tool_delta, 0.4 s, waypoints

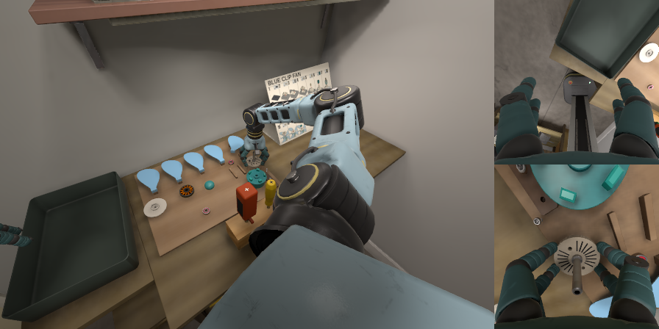R 30 576 599, 0 100 0, -99 0 -10, 53, tips 19 -34 131, 19 35 131, -19 35 131, -19 -34 131. L -426 322 90, 0 100 0, 47 0 88, 112, tips 19 66 131, 19 -66 131, -19 -66 131, -19 66 131. Base. Head -62 45. Camera 1401, 0 71 71, 100 0 0

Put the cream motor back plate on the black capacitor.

R503488483500500504484t500520495i500469490m500468490r500531490 L500500500 B500500500
